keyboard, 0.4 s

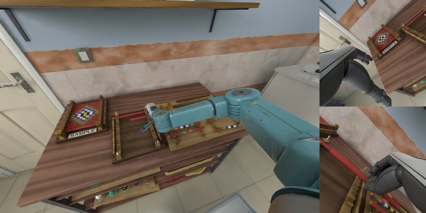R -55 461 457, -13 90 41, -27 -43 86, 8, tips 15 35 124, 24 59 125, 6 58 125. L -423 264 68, 0 100 0, 37 0 -93, 96, tips 15 12 123, 21 -106 124, 4 -106 125. Base. Head -22 41. Camera 1369, 0 65 76, 100 0 0

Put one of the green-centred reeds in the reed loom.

R> a85 f5 w35 i6 j2 x8 thumb 1 8 -4 index -1 -4 -1 middle 0 -3 -1
